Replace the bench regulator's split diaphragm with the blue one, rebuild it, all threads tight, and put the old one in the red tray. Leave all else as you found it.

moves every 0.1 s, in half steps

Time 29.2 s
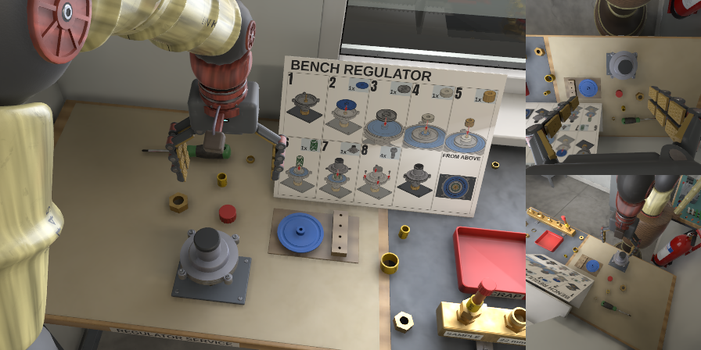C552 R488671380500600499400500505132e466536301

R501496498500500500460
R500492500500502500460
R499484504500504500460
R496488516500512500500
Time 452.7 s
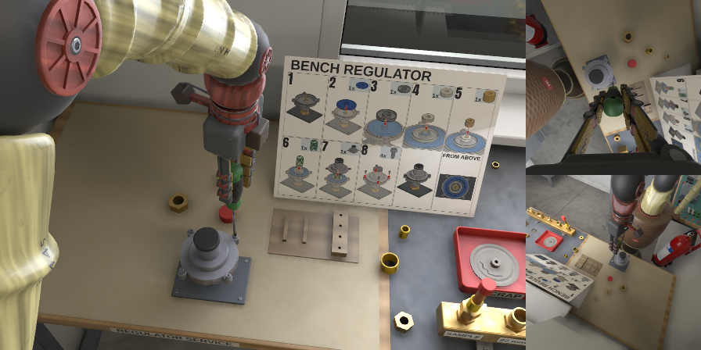C552 R489675378495600504550499587030e467538299

R499500498500622500500
R499500498500620500500
R499498498500612500500
R501496498500574500500
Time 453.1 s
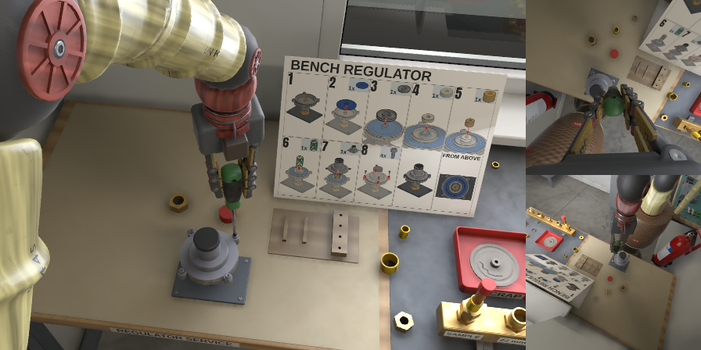C552 R488675378500600506598499521030e466538297

R501492498500526500500
R501490498500464500500
R501492498500414500500
R501496498500386500500
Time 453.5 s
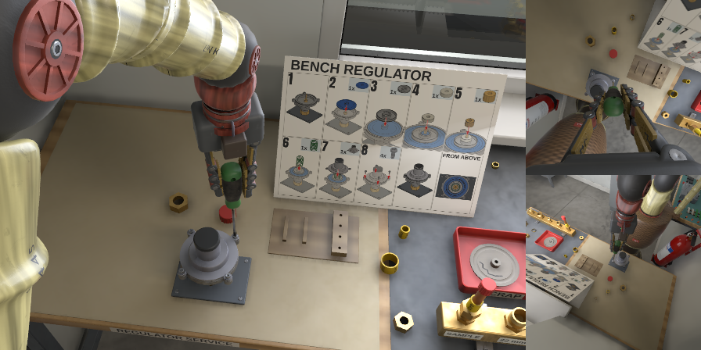C552 R488674378499600506593499536030e466538297

R501498498500382500500
R502496499500380500500
R502496499499376498500
R501496498501374498500
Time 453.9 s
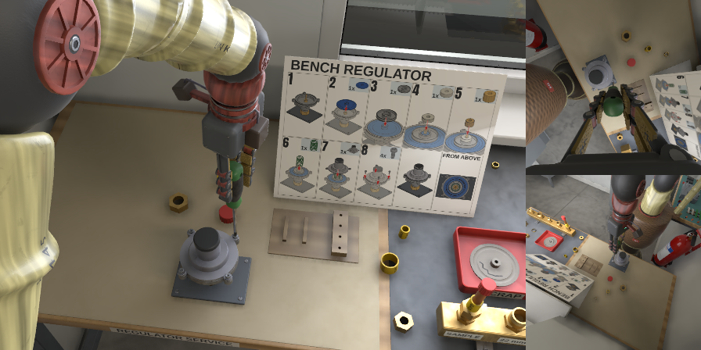C552 R489674378495600502534500594030e467538299

R499498496500374500500
R499496498500374500500
R500496500500374500500
R499496498500374500500
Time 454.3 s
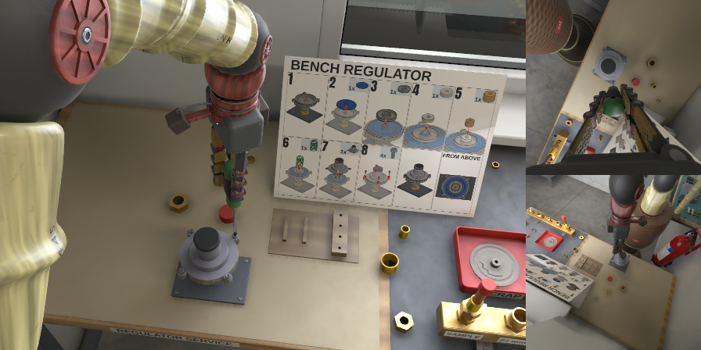C552 R489674378495600497448500585030e468539302

R499496498500374500500
R499496498501374498500
R499498498502374499500
R499498496500374500500
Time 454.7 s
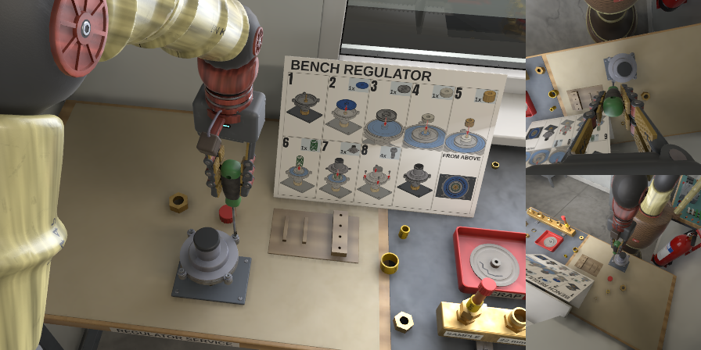C552 R489674378499600495401500513030e467539303

R501498498500376500500
R501498498499376498500
R499500498501374498500
R499502498502374499500
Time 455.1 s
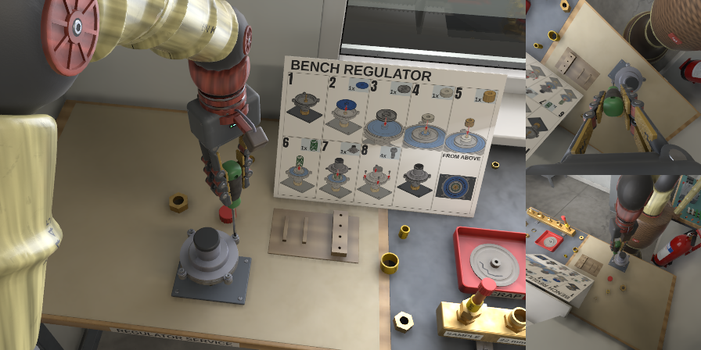C552 R489674378504600495428500431030e466539302

R499502498500374500500
R501500498500374500500
R501500498500376500500
R501502498500410500500
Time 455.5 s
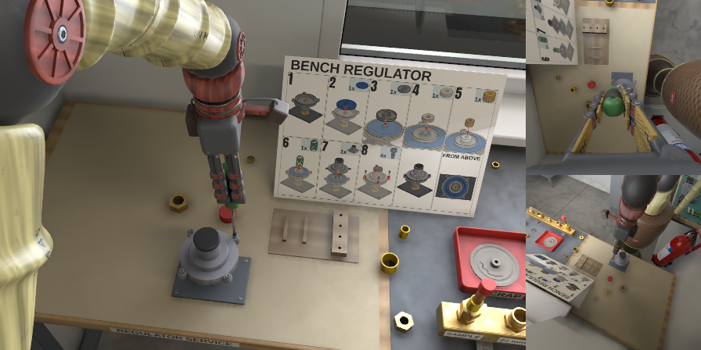C552 R489675378506600500508499400030e465538300

R499500498500458500500
hold
hold
R501500496500550500500
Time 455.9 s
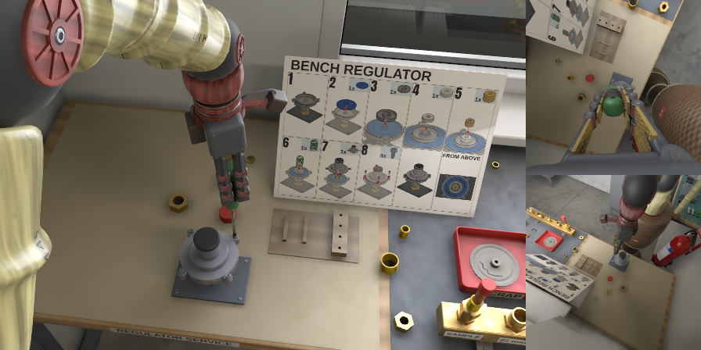C552 R488675378506600501526499404030e465538300

R501500496501600502500
R501500498501626502500
R501500498501628502500
R501500498501628502500
